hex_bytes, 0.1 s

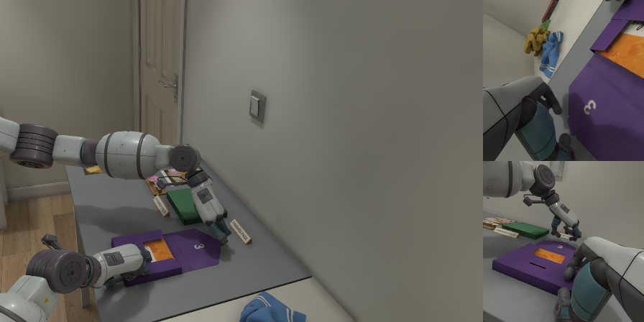R -219 695 804, 3 88 48, 83 -29 48, 9, tips 24 38 133, 26 79 135, 9 54 93. L -2 689 1000, 37 91 17, -45 2 89, 26, tips 24 -26 134, 25 -89 135, 8 -55 92. Base. Camera 713, 4 40 91, 100 -9 0

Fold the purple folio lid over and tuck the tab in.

800800800800800800E818008008008008008008008008007FE7FE818800800800C79800800800800800800800800800800800800
